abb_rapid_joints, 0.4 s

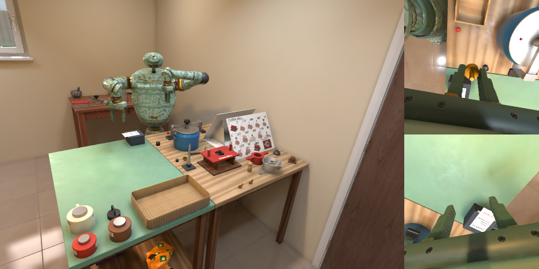R joints 110 17 -96 41 -120 117 5, 658 -219 251, 0 1 -100, -35 -94 -1, 62. L joints 122 33 -88 116 152 -116 54, 393 107 312, 0 0 -100, 93 36 0, 23. Torso joints 282. Base. Camera 2146 50 782, -90 18 -39, 17 98 6
T_ROB_R: MoveAbsJ [109.8,17.3,-96.3,40.7,-120.0,116.8,5.0], vmax, fine, tool0;
T_ROB_R: g_MoveTo 62.1;
T_ROB_L: MoveAbsJ [122.1,33.4,-87.9,116.4,151.7,-115.9,53.9], vmax, fine, tool0;
T_ROB_L: g_MoveTo 23.5;
Set_torso [281.8];
Set_base [0.0,0.0,0.0];

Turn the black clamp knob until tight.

T_ROB_R: MoveAbsJ [109.8,17.2,-96.4,40.6,-120.0,116.8,4.9], vmax, fine, tool0;
T_ROB_L: MoveAbsJ [122.1,33.5,-87.8,116.4,151.7,-115.9,53.8], vmax, fine, tool0;
T_ROB_L: g_MoveTo 0.5;
Set_base [0.0,0.9,-0.2];
